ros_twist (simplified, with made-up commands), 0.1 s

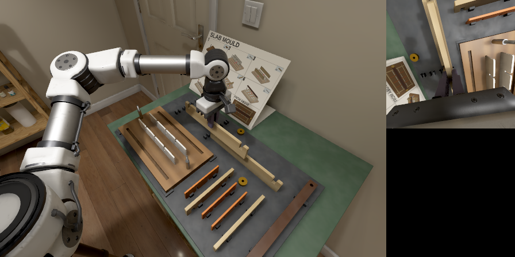R 735 70 128, 0 0 -100, -100 0 0, 9. Base. Camera 412 -240 596, 40 53 -74, 77 -64 -4

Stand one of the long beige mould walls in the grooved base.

twist: {linear: {x: -0.110, y: 0.209, z: -0.006}, angular: {x: 0.00, y: 0.00, z: 0.00}}
gripper: {position: 0.000}
cmd_vel: {linear: {x: 0.000, y: 0.000}, angular: {z: 0.00}}
